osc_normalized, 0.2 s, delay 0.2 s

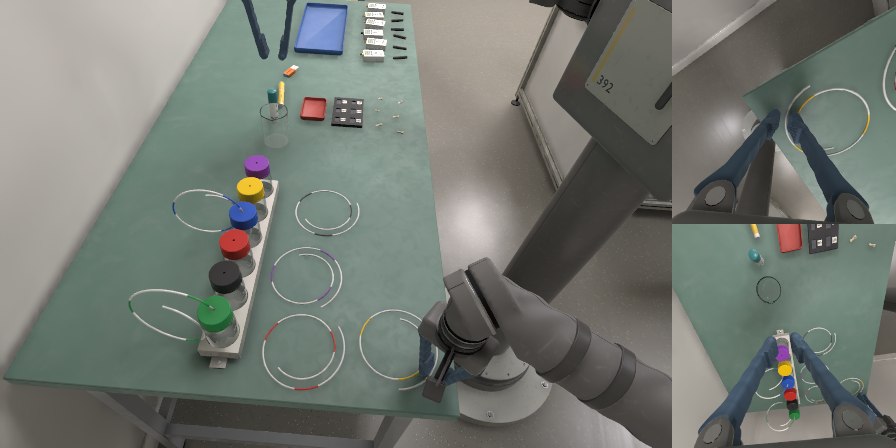R 650 -334 1093, -1 0 -100, -95 31 0, 20. L 488 267 825, 0 0 -100, 56 -83 0, 13. Camera 727 450 1490, -18 -61 -77, -97 24 3

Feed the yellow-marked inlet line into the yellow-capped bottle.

[0.000, 0.000, 0.000, 0.000, 0.000, 0.000, 0.67, -0.001, 0.000, -0.019, -0.001, 0.000, 0.135, 1.00]
